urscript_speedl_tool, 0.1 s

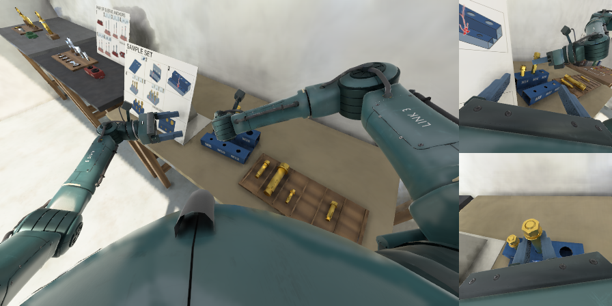R 27 409 503, 18 50 84, 98 0 -21, 20. L -185 394 445, 95 6 30, 30 0 -96, 98. Base. Head -9 52. Camera 523, 0 78 62, 100 0 0

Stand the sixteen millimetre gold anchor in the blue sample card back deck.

speedl(in_tool([-0.032, 0.000, 0.017, 0.00, 0.00, 0.00]), a=5) # right
rq_move(221) # right
speedl(in_tool([0.000, 0.000, 0.000, 0.00, 0.00, 0.00]), a=5) # left
rq_move(27) # left
set_base([0.000, 0.000, 0.00])
set_head([0.00, 0.00])
